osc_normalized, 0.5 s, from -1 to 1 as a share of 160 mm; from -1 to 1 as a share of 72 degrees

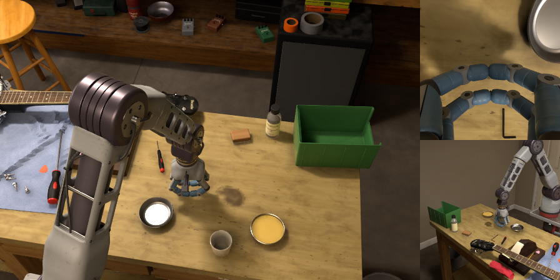R 686 -135 31, -4 0 -100, -18 98 1, 0, tips 18 -8 130, 18 5 130, -18 7 131, -18 -7 131. Base. Camera 4 -371 1194, 60 15 -79, 21 -98 -2

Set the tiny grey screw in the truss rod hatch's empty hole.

[0.132, 0.055, 0.212, 0.003, 0.002, 0.000, 1.00, 0.000, 0.000, 0.000, 0.000, 0.000, 0.000, 0.000, 0.000, 0.000, 0.000, 0.000, 0.000, 0.000, 0.000, 0.000]
